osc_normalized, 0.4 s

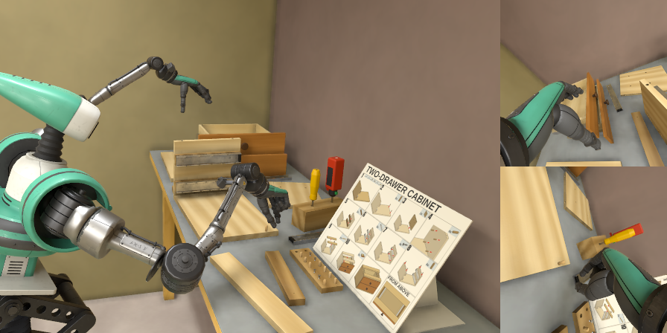R 678 -283 71, 22 -25 -94, 89 44 10, 5, tips 15 32 125, 16 61 126, 6 44 74, -10 40 65, -22 40 59. L 744 314 317, 24 -18 -95, -96 7 -26, 96, tips 15 12 123, 21 -106 124, 4 -106 125, -13 -107 122, -28 -104 102. Base. Camera -184 -1273 646, 58 76 -30, 80 -59 5

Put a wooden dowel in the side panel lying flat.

[-0.043, -0.517, 0.004, -0.019, 0.012, 0.000, 0.84, 0.000, 0.000, 0.000, 0.000, 0.000, 0.000, 0.000, 0.000, 0.010, 0.000, 0.000, 0.000, 0.000, 0.000, 0.000, 0.000, 0.000, 0.000, 0.000, 0.000, 0.000, -1.00, 0.000, 0.000, 0.000, 0.000, 0.000, 0.000, 0.000, 0.000, 0.000, 0.000, 0.000, 0.000, 0.000, 0.000, 0.000, 0.000, 0.000, 0.000]
